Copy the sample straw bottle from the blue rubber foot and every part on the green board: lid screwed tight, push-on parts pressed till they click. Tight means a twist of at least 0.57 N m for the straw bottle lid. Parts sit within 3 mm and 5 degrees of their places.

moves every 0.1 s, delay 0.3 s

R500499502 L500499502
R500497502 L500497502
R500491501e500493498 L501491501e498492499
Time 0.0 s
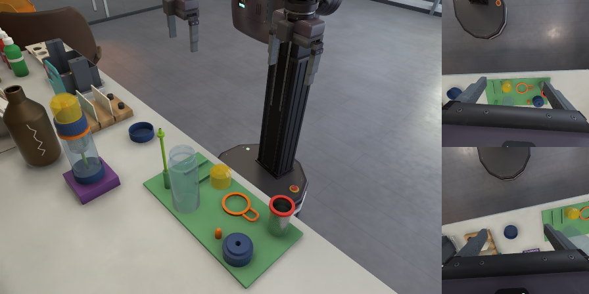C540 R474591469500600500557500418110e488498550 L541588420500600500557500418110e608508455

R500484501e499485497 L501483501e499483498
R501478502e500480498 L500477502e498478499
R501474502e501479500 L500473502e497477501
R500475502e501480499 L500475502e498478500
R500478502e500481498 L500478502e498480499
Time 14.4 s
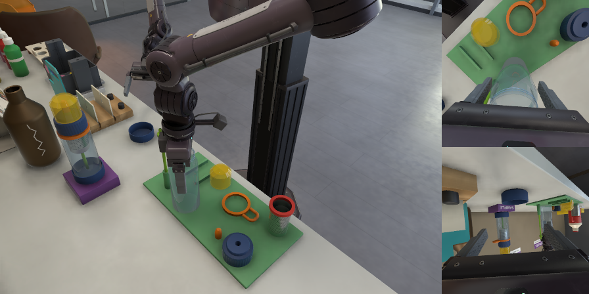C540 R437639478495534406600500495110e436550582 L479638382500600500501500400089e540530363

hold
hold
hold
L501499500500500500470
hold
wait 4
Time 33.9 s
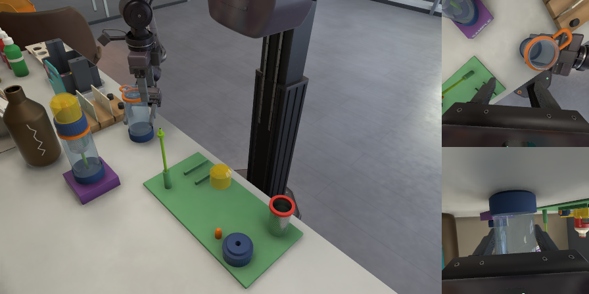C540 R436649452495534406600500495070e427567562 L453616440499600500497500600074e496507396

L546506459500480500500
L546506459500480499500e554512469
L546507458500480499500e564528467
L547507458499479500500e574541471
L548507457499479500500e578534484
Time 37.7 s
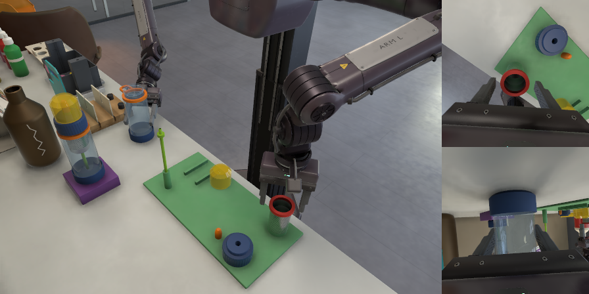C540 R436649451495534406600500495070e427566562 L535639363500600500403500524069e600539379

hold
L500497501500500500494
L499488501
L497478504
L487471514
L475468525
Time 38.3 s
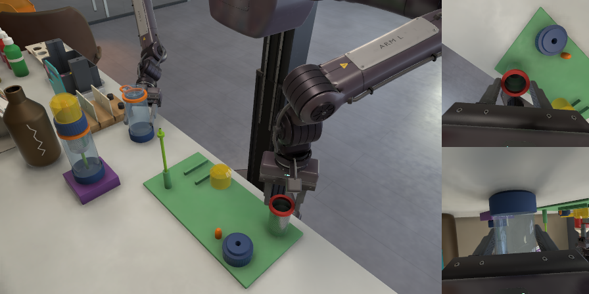C540 R436649451495534406600500495070e427566562 L535638363500600500403500524055e600539379

L465472533
L460478538
L459480540
L459480540
L458481540e442482477
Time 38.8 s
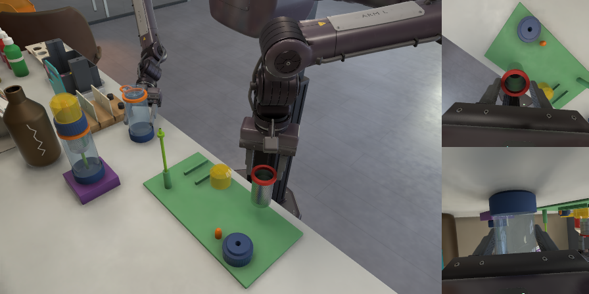C540 R436649451495534406600500495070e427567562 L523624375500600500403500524055e595538376

L458481540e436468483
L459480539e433457493
L460480539e433457503
L459480540e436459511
L459480540e440466518
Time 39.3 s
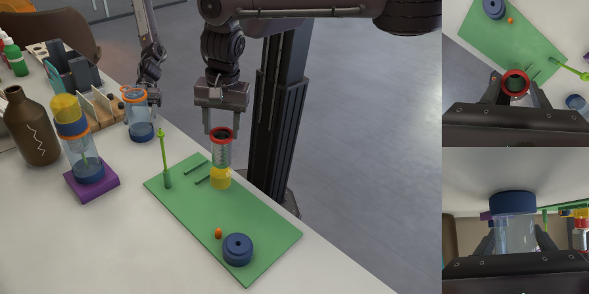C540 R436649451495534406600500495070e427567562 L499613396500600500403500524055e565529363

L459480539e445476521
L459480539e449485522
L459481539e452484528
L459481539e457478535
L459480539e461481537
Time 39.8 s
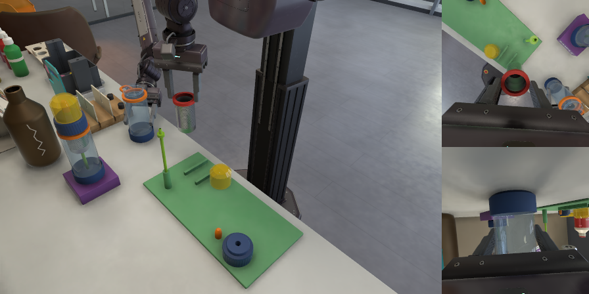C540 R436649451495534406600500495070e427567562 L476602418501600499403501524055e530509370

L459480539e463489537
L460481538e466493538
L461482537
L463490536
L467501532
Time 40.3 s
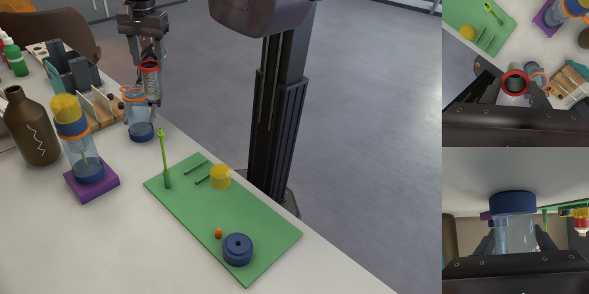C540 R436649452495534406600500495070e427567562 L453592440501600500403501524055e506499389

L480512519
L494518506
L501512499
hold
hold
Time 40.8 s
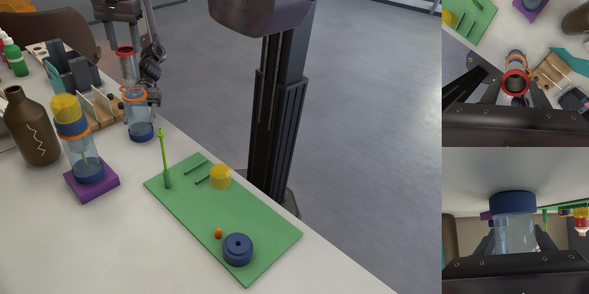C540 R436649452495534406600500495070e427567562 L436593456501600500403501524055e491502409

hold
hold
L501500500
L501501500
L501502500
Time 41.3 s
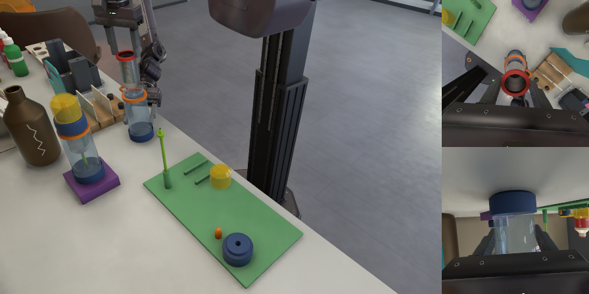C540 R436649452495534406600500495070e427567562 L436594456500600500403500524055e491502409

L501505500
L501509500
L502513499
L502516499
L502521499e495510501
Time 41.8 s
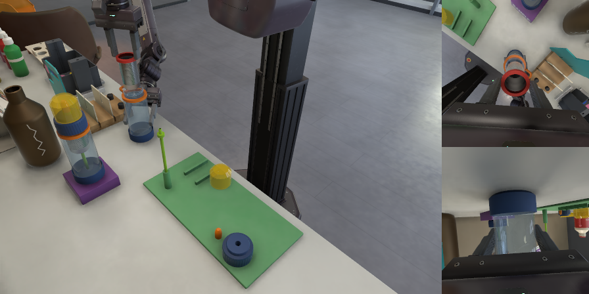C540 R436649452495534406600500495070e427567562 L436596456500600500403500524055e490503409

L502528500e494513501
L502530500501500501500e493516500
L502528499
L502523499
L502516500
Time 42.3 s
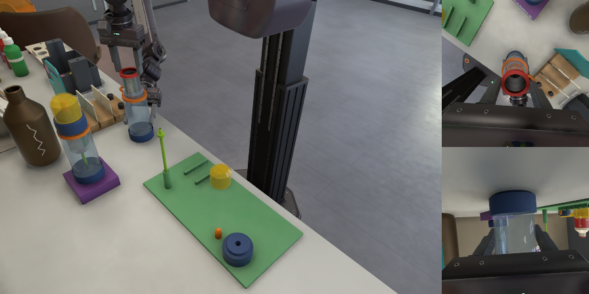C540 R436649452495534406600500495070e427567562 L436608456500600500403500524055e488508409

L502509500
hold
L501500499
hold
hold
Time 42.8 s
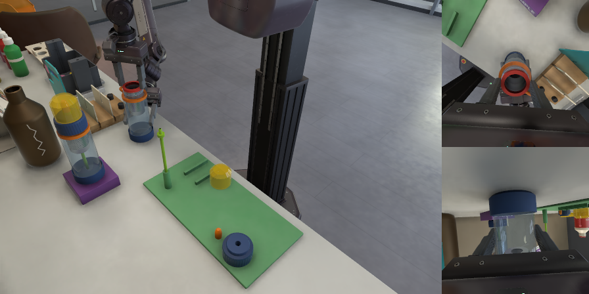C540 R436649452495534406600500495070e427567562 L436618456500600501403499524055e485515409

L501499499
L501499499500500500522
hold
L502498500
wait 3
L501498500
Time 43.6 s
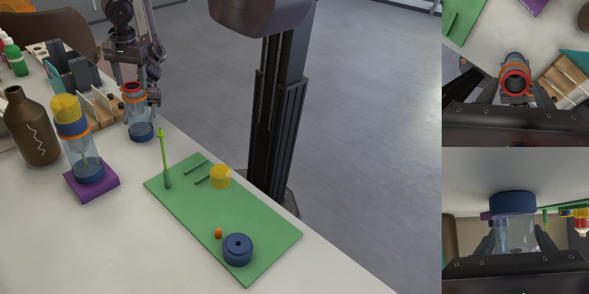C540 R436649452495534406600500495070e427567562 L436618456500600501403499524072e485515408

L502489499
L504477496500498500500
L512468485500493500500
L521467472500489500510
L529478460500484500500e530487463
L535492452500480500500e534495459
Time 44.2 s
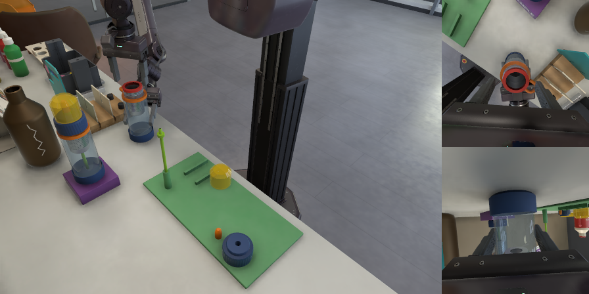C540 R436649452495534406600500495070e427567562 L437612455500600501403499523077e487512407

L537500450500479500500e537501459
L536502450500479499500e540503462
L536502450500479499500e542504467
L536502450500479499500
L537502450500479500500
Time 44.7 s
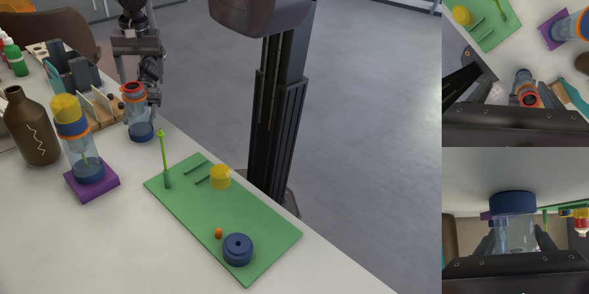C540 R436649452495534406600500495070e427566562 L452603433499600501400499491087e505507386

L537501450499479500500
L537501450499480499500e550508483
L536502450500480499500e550509488
L535502451500479500500e551512491
L536502450499479500500e549515495
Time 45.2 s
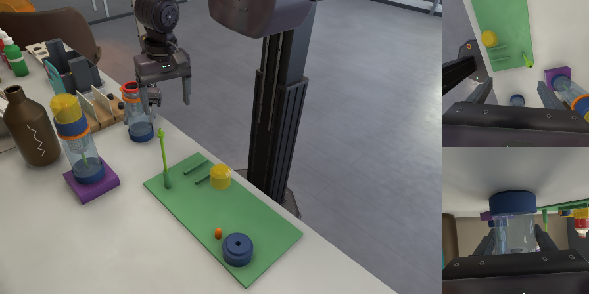C540 R436649452495534406600500495070e427566562 L471604405499600500412499452087e532511369

L536501450499479499500e547516498
L536501450500479499500e540516502
L535504450500479500500
L534508452499480500500
L532519456499482499500
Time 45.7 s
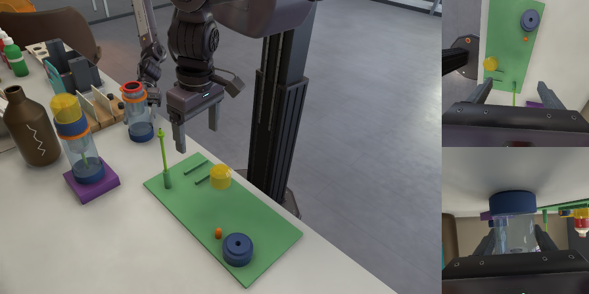C540 R436649452495534406600500495070e427566562 L491606376500600500438500421087e561518365

L528532462500484499500
L519545473499488500500
L510554485499493500500e494515496
L505556494e488517494
Re500501499 L501554499e485517494
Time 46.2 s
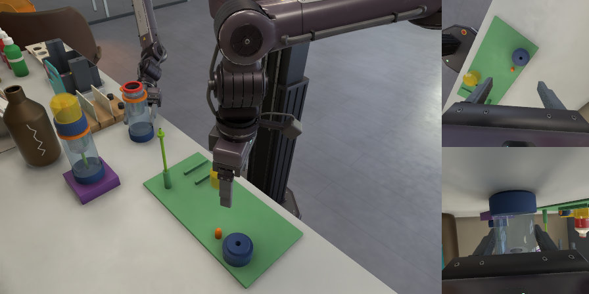C540 R436649452495534406600500495070e427567562 L509615351500600501470501404087e578529367

L499541502
L499527502
L499512502
L500503502
hold
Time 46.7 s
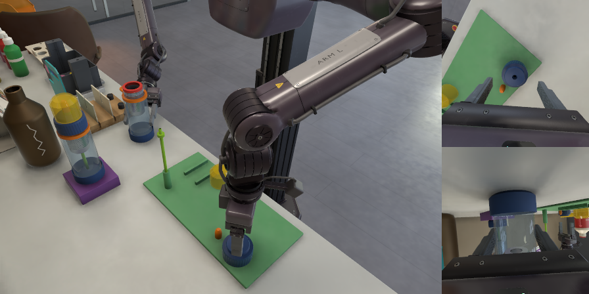C540 R436649452495534406600500495070e427567563 L512644347501600501477501403087e573537365

L500499501
L500500501
L498505501
L497512501
L498519501
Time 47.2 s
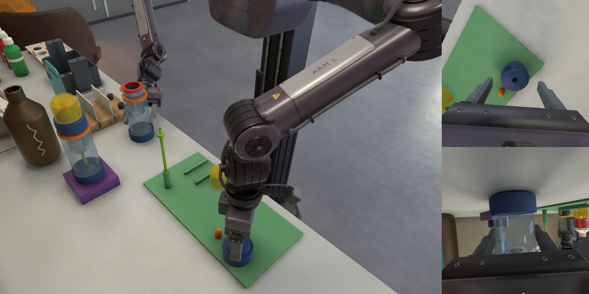C540 R436649452495534406600500495070e427567563 L511647347500600500476500403087e572538364

L500522501e489511498
L501519501e493511499
L501514501
L500506501
hold
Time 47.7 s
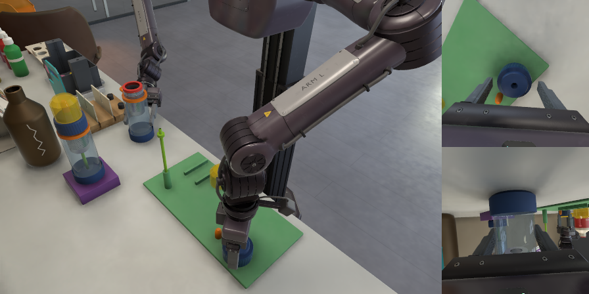C540 R436649452495534406600500495070e427567563 L511656347500600501476501403087e567540363

hold
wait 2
L500499501499500500462
hold
L501500500500500500500
L501500500
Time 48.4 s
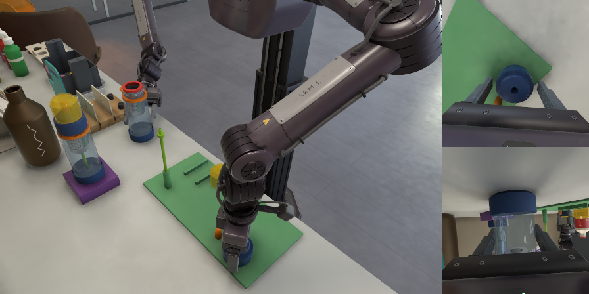C540 R436649452495534406600500495070e427567563 L510659347500600500476500403087e566542363

hold
hold
hold
hold
L500493501
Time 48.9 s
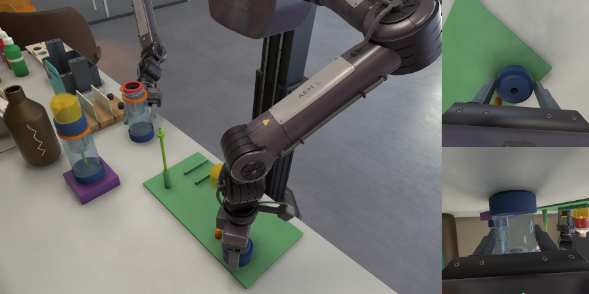C540 R436649452495534406600500495070e427567563 L510659347500600500476500403068e566542363

L500482501
L501468501
L501453501
L500443501
L500440501
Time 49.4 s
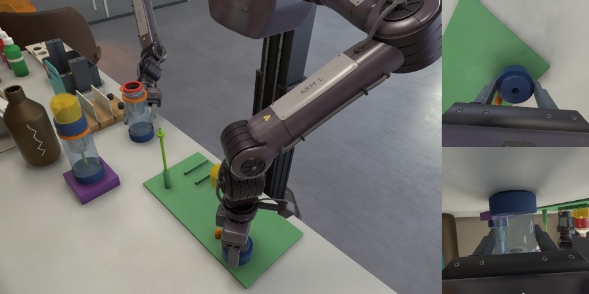C540 R436649452495534406600500495070e427567563 L510656347500600500476500403067e568541363

L500445502
L498453505
L496459507e499489501
L493464511e494483499
L487468519e490478498
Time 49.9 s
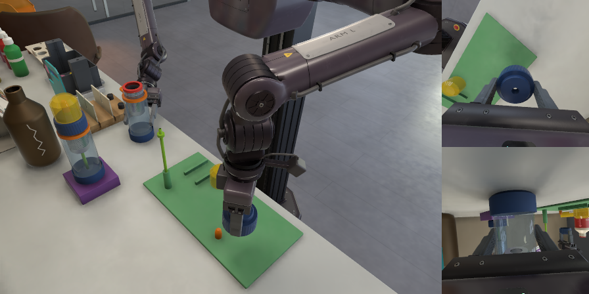C540 R436649452495534406600500495070e427567563 L510624347500600500476500403067e579535367

L484472525e486475498
L479477532500499500500e482477497
L472484541e472477496
L467491548
L466496551
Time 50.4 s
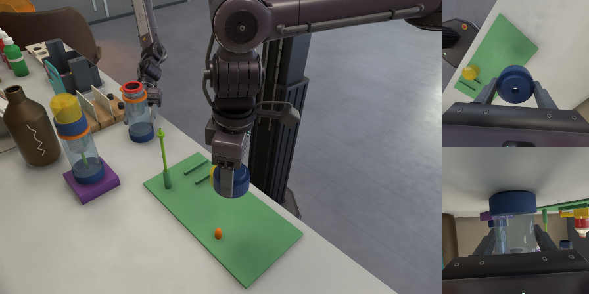C540 R436649451495534406600500495070e427567562 L505608355500600500476500403067e576527366

L466498552
L465498551501499500500e450484501
L465498551e448485505
L465498552e447484510
L465498551e446482517
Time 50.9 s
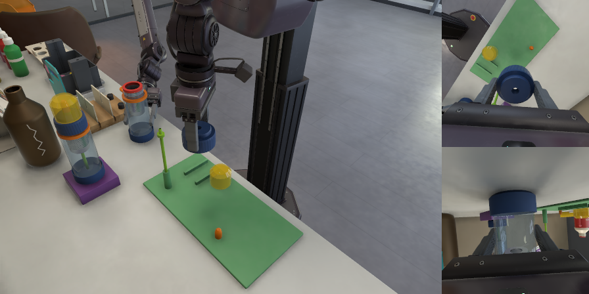C540 R436649451495534406600500495070e427567562 L488603380501600499477499403067e557516364

L466498550500499501500e447486521
L466498550e449494522
L466498550e450498525
L466498550e452500529
L466498550e455501533
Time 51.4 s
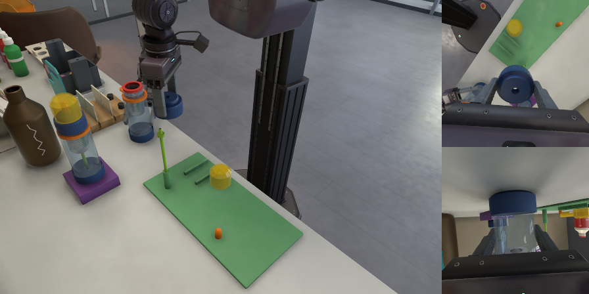C540 R436649451495534406600500495070e427567562 L468602408501600499479499402067e527507372

L466498550e458503536
L467498550501499501500e461504540
L469503547
L472512542
L480520530500500500500
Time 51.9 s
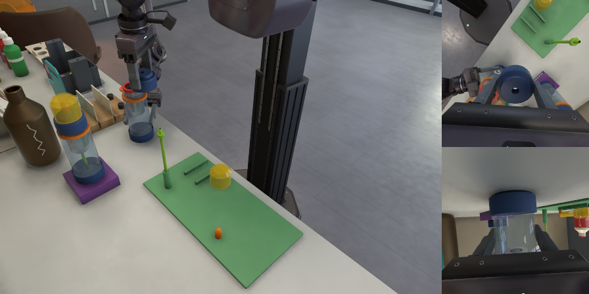C540 R436649451495534406600500495070e427567562 L449602437500600500479500402067e501507390

L491522514
L498516503
L502507499
hold
hold
